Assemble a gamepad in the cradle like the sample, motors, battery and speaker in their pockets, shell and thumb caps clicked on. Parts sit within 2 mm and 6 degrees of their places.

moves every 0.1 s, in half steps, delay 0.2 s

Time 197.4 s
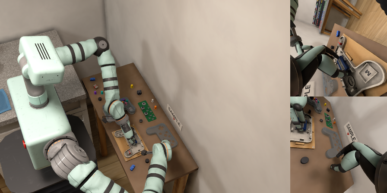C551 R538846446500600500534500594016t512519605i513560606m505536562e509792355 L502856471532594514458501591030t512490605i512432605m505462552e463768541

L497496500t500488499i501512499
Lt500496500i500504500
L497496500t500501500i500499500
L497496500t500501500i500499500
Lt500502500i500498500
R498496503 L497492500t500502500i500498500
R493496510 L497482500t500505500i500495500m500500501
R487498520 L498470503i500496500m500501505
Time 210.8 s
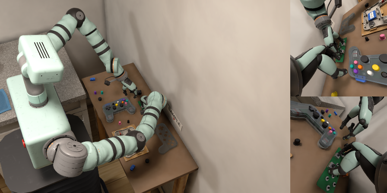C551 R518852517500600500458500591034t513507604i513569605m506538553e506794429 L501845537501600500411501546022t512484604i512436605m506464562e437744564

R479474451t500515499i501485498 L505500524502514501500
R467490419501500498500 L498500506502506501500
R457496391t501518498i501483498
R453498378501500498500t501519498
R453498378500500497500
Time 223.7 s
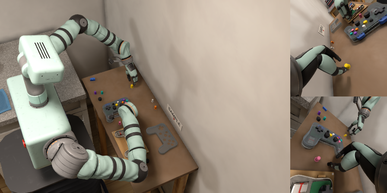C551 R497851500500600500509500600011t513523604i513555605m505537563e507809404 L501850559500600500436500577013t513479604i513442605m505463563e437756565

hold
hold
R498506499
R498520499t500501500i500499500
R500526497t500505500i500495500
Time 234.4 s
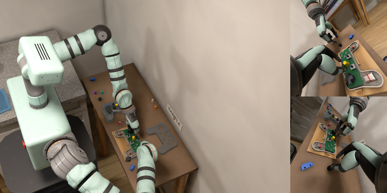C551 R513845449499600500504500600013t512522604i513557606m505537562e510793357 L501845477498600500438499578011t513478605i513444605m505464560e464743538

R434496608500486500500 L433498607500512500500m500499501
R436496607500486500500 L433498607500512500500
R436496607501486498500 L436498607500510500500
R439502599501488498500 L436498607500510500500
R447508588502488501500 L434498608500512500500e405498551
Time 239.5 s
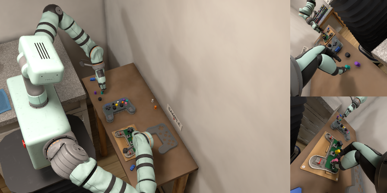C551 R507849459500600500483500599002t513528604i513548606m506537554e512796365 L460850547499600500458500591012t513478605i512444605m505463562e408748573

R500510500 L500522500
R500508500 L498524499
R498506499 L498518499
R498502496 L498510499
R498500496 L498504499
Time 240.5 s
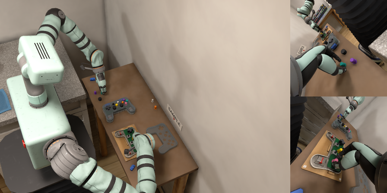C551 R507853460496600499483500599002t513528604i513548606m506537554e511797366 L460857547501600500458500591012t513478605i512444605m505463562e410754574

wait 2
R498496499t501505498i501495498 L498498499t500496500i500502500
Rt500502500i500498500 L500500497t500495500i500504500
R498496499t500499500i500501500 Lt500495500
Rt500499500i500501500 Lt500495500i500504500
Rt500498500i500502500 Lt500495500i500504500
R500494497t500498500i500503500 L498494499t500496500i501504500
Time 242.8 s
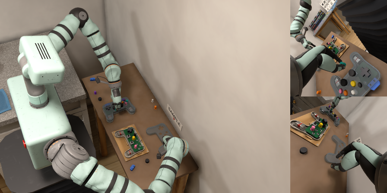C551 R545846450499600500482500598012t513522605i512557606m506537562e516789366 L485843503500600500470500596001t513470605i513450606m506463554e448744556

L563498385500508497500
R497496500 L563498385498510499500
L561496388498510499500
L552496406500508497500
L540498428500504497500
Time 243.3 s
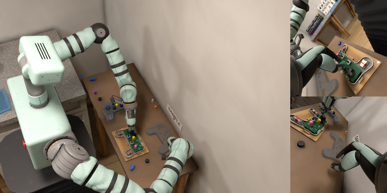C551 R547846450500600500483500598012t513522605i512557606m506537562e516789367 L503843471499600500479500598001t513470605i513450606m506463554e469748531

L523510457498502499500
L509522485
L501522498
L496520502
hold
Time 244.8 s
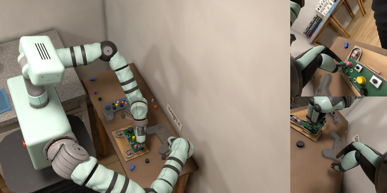C551 R547846450500600500483500598012t513522605i512557606m506537562e516789367 L511849458500600500483500599001t513470605i513450606m506463554e473755521

hold
L497500500497500500500
L497504500496500502500
L497504500496500502500
L498504499
L498504499
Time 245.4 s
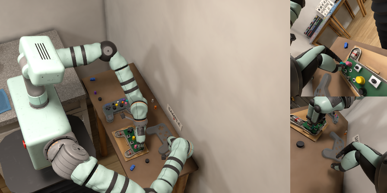C551 R547846450500600500483500598012t513522605i512557606m506537562e516789367 L511850458499600498483502598001t513470605i513450606m506463554e473758522

L497504500
hold
hold
hold
hold
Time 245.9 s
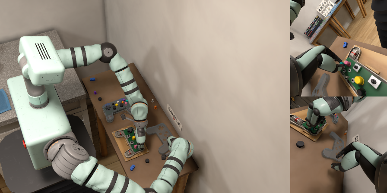C551 R547846450500600500483500598012t513522605i512557606m506537562e516789367 L511851458499600498483502598001t513470605i513450606m506463554e473759522

hold
L497496500t500493498m500500499
Lt500497499i500503499
L497496500t500501500i500499500m500500501
R496496502 Lm500500501
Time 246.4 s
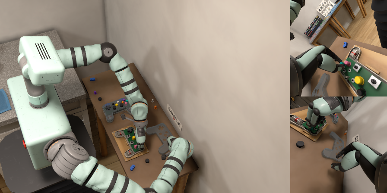C551 R547846450500600500483500598012t513522605i512557606m506537562e516789367 L511851458499600498483502598001t513470605i513450606m506463554e473759522

R495496509 L497494500t500501500i500498500
R493496522501500498500 L497492500t500502500i499498500
R485498552501500496500 L496484502t500504500i499496500
R478498584500500493500 L496474502t500505500i500497500m500501503
R473496610502500491500 L493470510500498500500m500501504
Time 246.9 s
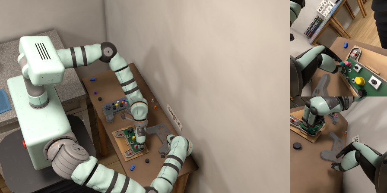C551 R546846456501600500483500598012t513522605i512557606m506537562e517790371 L511850458499600498483502598006t512473605i513446606m506463554e473757522

R471496626502500491500 L487472520500492500500
R470496631502500491500 L472482546500482500500
R467496631503500490500 L454492573500472500500t500501500i500499500m500500502
R467494631503500490500 L441498596500464500500t500507500i500494500
R468494630501500488500 L433498610500458500500t500509500i500491500m500500502
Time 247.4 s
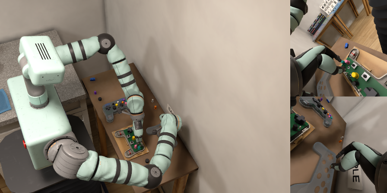C551 R539846489509600502482500598012t513522605i512557606m506537562e519793398 L505845468500600498470502595010t512477605i513444606m506464559e469748531

R469500622503502490500 L431498613502456501500m500500502
R473506610502502491500 L431498613502456501500m499500503
R480512578502500494500 L431498613502456501500e423482577
R486516545502500494500e466496557 L433498613502456501500e415486571
R494512518e482502529 L435498611502456501500e405492568
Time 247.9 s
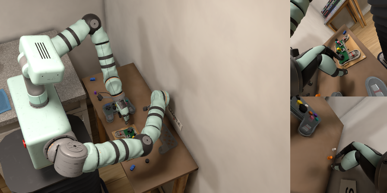C551 R532848520516599502482501598012t513522605i512557606m506537562e509791428 L487845499501600498434502575023t512485605i513435606m505464562e450742554

R499510502 L433502610502456501500
L436498610502456501500
L435498611502456501500e365508548
L432498612503456502500e358512534
L432498612502456501500e357510519
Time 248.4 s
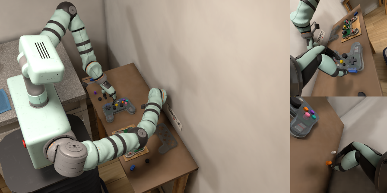C551 R532850523517598503483500598012t513522605i512557606m506537562e507791432 L469845530501600498409502541023t512486605i513435606m505464563e417741570

L433498610502456501500e369512503
L435498611502456501500e383510491
L440498605502460501500e405504485
L445500594502464501500e435500486
L460512565502472501500
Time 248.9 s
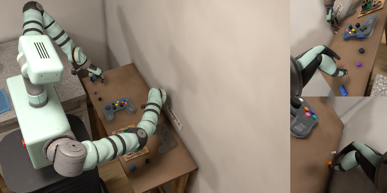C551 R531850523518598503483500598012t513522605i512557606m506537562e507791432 L451845561501600499400501501023t512486605i513435606m505464563e383744571

L476526537502484501500
R500498497 L489528517503492500500
L498520503
L500510497
L498500496500500500500
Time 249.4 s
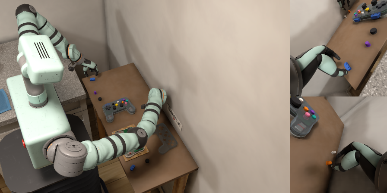C551 R532850523517598503483500598012t513522605i512557606m506537562e507791432 L445851572500600500401500486023t512486605i513435606m505464563e379748570

hold
hold
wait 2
R499496494 L501498496
L502496494
R499498494 L502496494
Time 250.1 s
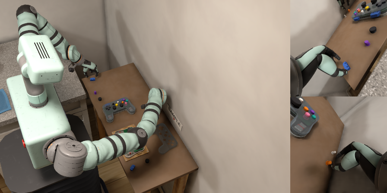C551 R532850523517598503483500598012t513522605i512557606m506537562e507791431 L445852572500600500401500486023t512486605i513435606m505464563e379748571

hold
R498496496
hold
R500502497
R500514497
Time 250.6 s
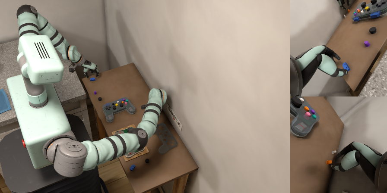C551 R532850522517598503483500599012t513522605i512557606m506537562e507791431 L445852571500600500401500486023t512486605i513435606m505464563e379748571

R500524497t500505500i501493500
R500524497t500506500
R498518499t500506500i501492500
R498508499t500505500i500495499
Rt500503499i500495498
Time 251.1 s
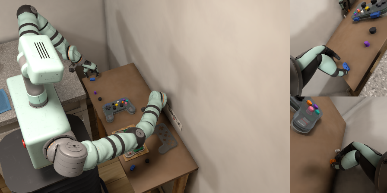C551 R532856523517598503483500598004t513527605i513550606m506537562e504794434 L445852571500600500401500486023t512486605i513435606m505464563e380748571

R498498496t501507498i501491497m500500498
R498494496t501508497m500500497
R498480496
R498464496m500500497
R499446494502502501500t501506498i501493498
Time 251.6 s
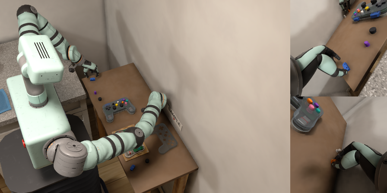C551 R532856523518598503483500598002t513528604i513548606m506537560e504793433 L445852571500600500401500486023t512486605i513435606m505464563e380748571

R497444488502506501500t501504499i501495499m500500497
R489464469500518500500t501505499
R475486443500534500500t500506499i501494498
R463498414499552502500t500507498i501493497
R453500393499566502500t501509498i501491497m500500499
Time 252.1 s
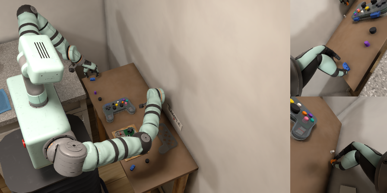C551 R530846516518598500497500600002t513528605i513548606m506537556e513791421 L445852571500600500401500486023t512486605i513435606m505464563e379748571

R451498384500574500500m500500498
R450496381502578501500
R450498381499578502500
R452500382499576502500
R457500389497572500500e455562457
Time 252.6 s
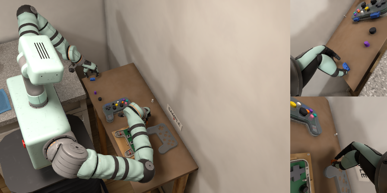C551 R516846485514599490561499579002t512528605i513548606m506537554e512804397 L445852571500600500401500486023t512486605i513435606m505464563e379748571

R464498406497560500500
R476498436497542500500
R485500463497524500500
R492504484
R496508495t501506498i501494498
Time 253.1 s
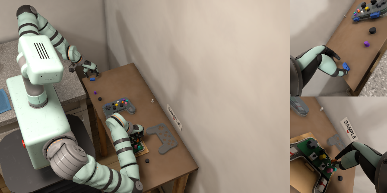C551 R508846464507599486590500543002t512528605i513548606m506537554e501817389 L445852571500600500401500486023t512486605i513435606m505464563e380748571

R500514497t501505499i501495499m500500501
R500514497t501505498
Rm500500502
hold
hold
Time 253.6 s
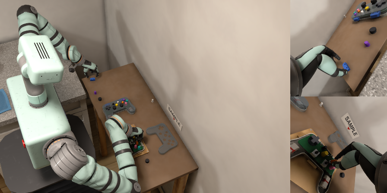C551 R508849464507599485590500543002t512528604i514548606m506537555e500818388 L445852571500600500401500486023t512486605i513435606m505464563e380748571

R500502500 L498504499
R502504501 L498514499
R500504500 L500520500
R500506497 L500520500502500501500
R500508497 L500516497
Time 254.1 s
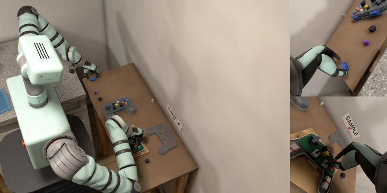C551 R508850464507599485590500543002t512528604i514548606m506537556e500818388 L445855571500600500401500486023t512486605i513435606m505464563e381751571

R500504497 L500508497
R500500497 L497502498
hold
L500496497
hold
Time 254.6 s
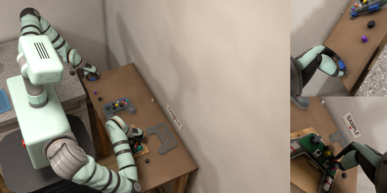C551 R508851464507599485590500543002t512528604i514548606m506537556e500818388 L445858571500600500401500486023t512486605i513435606m505464563e382753572

hold
hold
hold
hold
hold
Rt502505499m500500501 L500498497500502500500t501497500i500502500
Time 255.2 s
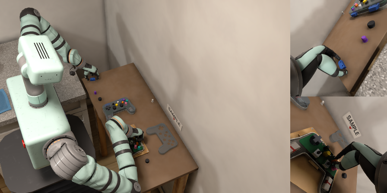C551 R508851464507599485590500543002t512528604i514548606m506537556e500818388 L445858571500600500401500486023t512486605i513435606m505464563e382753572

R500496497t501502499i500498499 L501500498t501493500i500506500
Rt499500500i500501500m500500499 Li500507500
Rt499499500i500501500m500500499 Lt500494500i500507500
Rt500498500i500502500 Lt500497499i500504499
R498494499t500497500i500502500 L498494496t500493498i500507498m500500498
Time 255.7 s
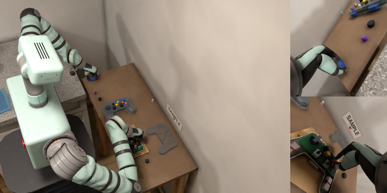C551 R508851464507599485590500543004t512527604i513550606m506537556e500818388 L445858572500600500401500487015t513480605i513441606m505464563e382753572

R498486499t500496500i499504500 L498484496t501489497i501511497m501500497
R500478497t500496500i499506499m500499503e506494502 L498470499i501511497
R498476496501496498500t500499500 L501446498t501489497m500500497
R498478493501486498500i500502499m500499503 L503430492500502500500m500500497
R498486486502466501500m499499503 L511444476500508500500
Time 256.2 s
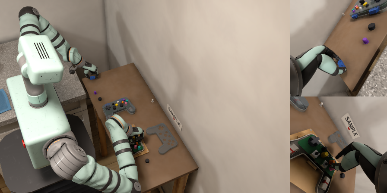C551 R508848464508599485590500544010t512523604i513555605m506536558e501817388 L445852572500600500401500487012t513478604i512442605m506464559e380748571

R497492480503446502500t500497500i500503500m499500502 L526468457500516500500m500500497
R495496476502428504500t501491500i500509500m500500502 L545486431500528500500
R495498474502416504500i500509500m500501501 L562494409500538500500
R496498472502412504500t500494500m500501501 L569496397500542500500t500490498m500500498
R495498471501410506500 L571496391500544500500e611502510
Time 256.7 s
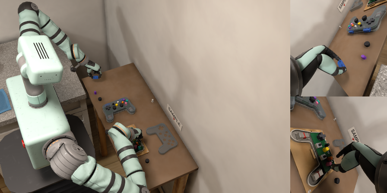C551 R507846459513599492554500584020t513517604i513562605m505536561e511801372 L455844557500600500400500507012t513478604i512442605m505464556e387744572

R495498471502408507500 L571496391498544499500
R495496471502408507500 L572496394498544499500m500499499
R496494472501412506500 L570498392500544500500
R500496474499414504500 L570496395500542500500
R501496476498414506500 L570496395498542499500
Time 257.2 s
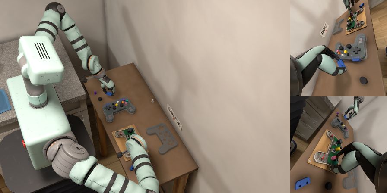C551 R506846452511599502472501596024t513514604i513565605m505537562e518777362 L475844528500600501412499547013t513478604i512443605m505463554e419745571

R498496476498414506500 L569496394498544499500
R494494475498410506500 L570496392500546500500
R494496475498408503500 L570496392500544500500
R494496475496408502500 L566498397498540499500
R493496477496408502500e515502559 L559500410498536499500
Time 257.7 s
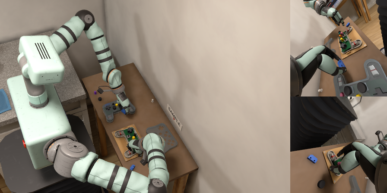C551 R506846446504600506410500544024t513514604i513565605m505537562e522773369 L495844499499600501439499579013t513478604i512443605m505463553e453742551

R493498477494410501500e516494565 L543514435498528499500
R494496478493410500500 L525528461498516499500
R493496480494410498500 L509530485500508497500
R491498478494410498500 L500522497
R491504478494414498500 L497510500
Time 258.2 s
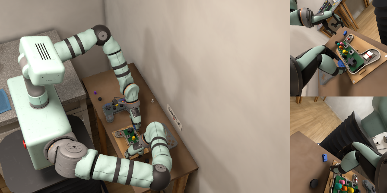C551 R505846439499600503408500462024t513514604i513565605m505537562e525772384 L506850483500600500458500591013t513478604i512443605m505463553e466748536

R495510481497424498500
R497516485497446498500
R496520492498466499500
R496516495498484499500
R497510498
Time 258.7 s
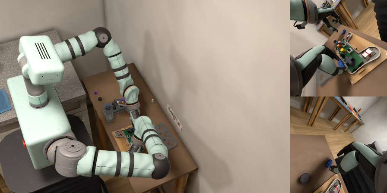C551 R504850434499600500445500416024t513514604i513565605m505537562e525774393 L506851483500600500458500591013t513478604i512443605m505463553e466750536

R497504500501500498500
hold
R498496499
hold
hold
